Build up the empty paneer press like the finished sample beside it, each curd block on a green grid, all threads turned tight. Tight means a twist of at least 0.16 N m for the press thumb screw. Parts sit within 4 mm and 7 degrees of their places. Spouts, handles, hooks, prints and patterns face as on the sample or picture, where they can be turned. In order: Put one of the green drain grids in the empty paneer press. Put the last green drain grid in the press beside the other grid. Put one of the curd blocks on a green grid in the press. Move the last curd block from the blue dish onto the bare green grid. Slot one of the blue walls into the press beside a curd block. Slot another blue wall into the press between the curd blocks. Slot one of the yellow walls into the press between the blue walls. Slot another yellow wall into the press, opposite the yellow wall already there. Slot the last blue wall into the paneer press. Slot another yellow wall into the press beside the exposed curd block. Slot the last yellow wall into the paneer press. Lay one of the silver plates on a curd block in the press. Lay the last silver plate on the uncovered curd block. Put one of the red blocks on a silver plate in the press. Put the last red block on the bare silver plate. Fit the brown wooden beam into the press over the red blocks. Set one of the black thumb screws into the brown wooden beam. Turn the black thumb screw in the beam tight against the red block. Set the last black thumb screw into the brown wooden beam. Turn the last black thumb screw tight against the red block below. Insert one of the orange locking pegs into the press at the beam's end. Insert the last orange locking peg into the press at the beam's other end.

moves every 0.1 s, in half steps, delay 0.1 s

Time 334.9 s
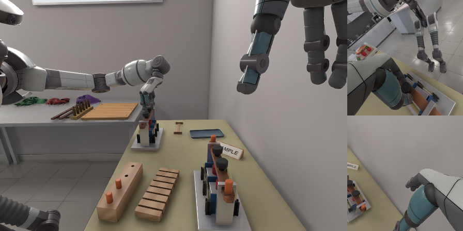C519 R539508313501600500593499536119t521486652i530630654m506630655e415477254 L465572497501600500544500590018t522468653i523416655m509444579e380546552

L497500505498390499500t500505500i500495500m500501504
L498500503497390498500t499503500i499496500m500500507
L501498503497394498500m500500507
L500498500499398497500m500500507
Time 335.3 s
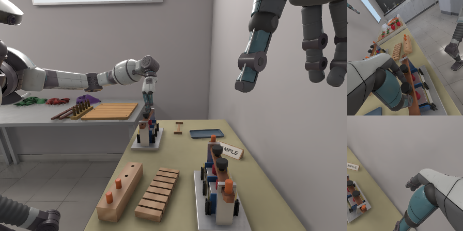C519 R539507314501600500593499537119t521486652i530630654m506630655e415477253 L465572498500600501479499598024t522472653i522412655m509445583e363546560

L500498500499402497500m500500503
L498500499499406497500m500500503
L500500500497410496500m500500503
L498500499499410497500e480530498
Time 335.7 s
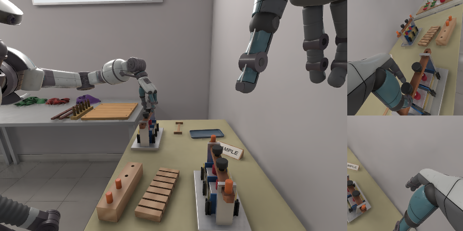C519 R539508314501600500593499536119t521486652i530630654m506630655e415477253 L465572498499600501418499557025t521473653i522411655m509445589e348543565

L500500500499406497500m500500502e506572481
L500502500501402498500m500501502e532576472
L500500500501398498500
L500500500503394499500t500497500i501505500
